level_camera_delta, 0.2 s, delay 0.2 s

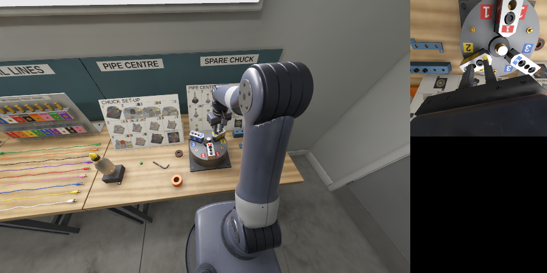R 69 539 493, 0 100 -1, -91 0 -41, 24. Base. Head -5 50. Camera 699, 0 77 64, 100 0 0

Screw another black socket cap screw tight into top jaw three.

R570499536500437501504 B500500500
